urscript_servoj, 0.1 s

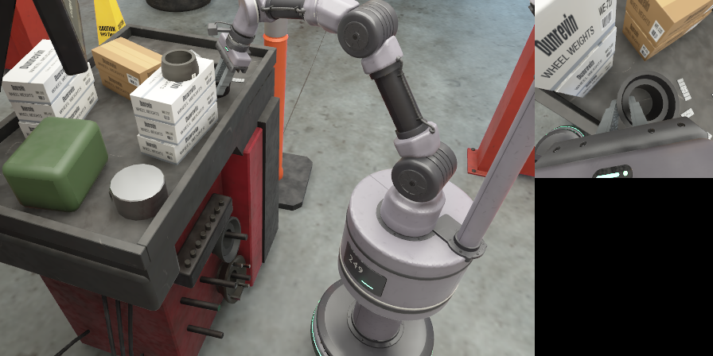R joints 75 30 73 -2 67 85, 248 -573 1012, 32 -26 -91, -13 -96 23, 23. Torso joints 8. Camera 753 394 1686, -42 -59 -69, -82 57 1
servoj([1.3099, 0.5282, 1.2773, -0.0327, 1.1742, 1.4858])
rq_move(202)
set_torso([0.008])

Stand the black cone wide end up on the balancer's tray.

servoj([1.3045, 0.5261, 1.3145, -0.0223, 1.1211, 1.4974])
rq_move(255)
